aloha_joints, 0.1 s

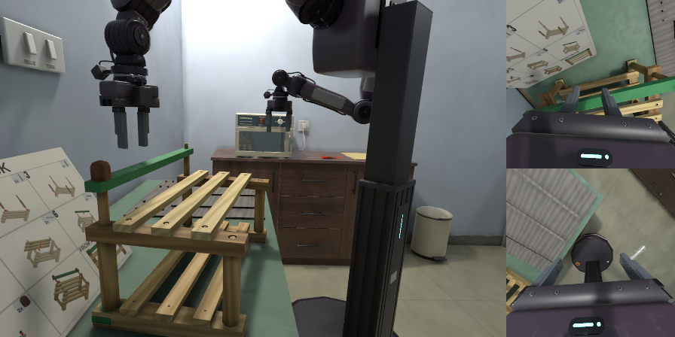R joints 3 0 -36 111 5 -113 32, 376 -13 283, 0 0 -100, 0 -100 0, 110. L joints 47 115 -92 86 -49 19 -93, 152 689 288, 0 0 -100, 32 -95 -1, 41. Torso joints 926. Base. Camera -474 917 367, 72 -67 -21, -67 -74 3
[0.818, 2.004, -1.600, 1.500, -0.854, 0.330, -1.623, 0.37, 0.047, 0.003, -0.633, 1.942, 0.079, -1.979, 0.560, 1.00, 0.926, 0.000, 0.000, 0.000]

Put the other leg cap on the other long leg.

[0.847, 1.904, -1.579, 1.538, -0.877, 0.241, -1.400, 0.37, 0.046, 0.004, -0.633, 1.942, 0.079, -1.978, 0.560, 1.00, 0.926, 0.000, 0.000, 0.000]
